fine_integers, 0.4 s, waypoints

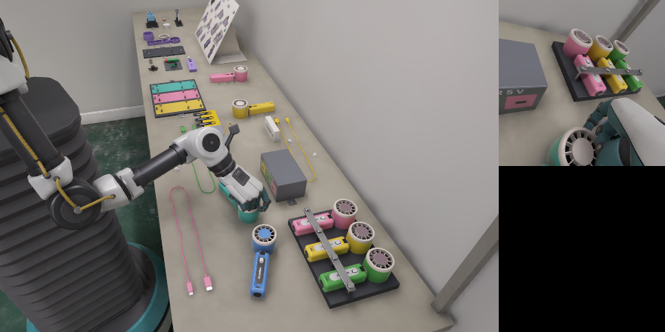R 417 -441 46, 9 4 -100, 38 -92 0, 37, tips 15 10 119, 16 80 118, 6 44 63, -10 41 57, -22 41 51. Base. Camera 20 -916 729, 48 58 -66, 78 -63 1
41706,-44051,4629,-30603,-6078,-1448,3700,1503,997,11915,1550,8008,11775,650,4385,6309,-1015,4072,5664,-2150,4051,5141,0,0,0

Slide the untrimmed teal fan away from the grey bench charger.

40548,-45172,4429,-30608,-6083,-1430,2130,1651,2294,11835,1675,6824,11552,649,4467,6266,-1003,4227,5609,-2099,4032,5135,1,1,0
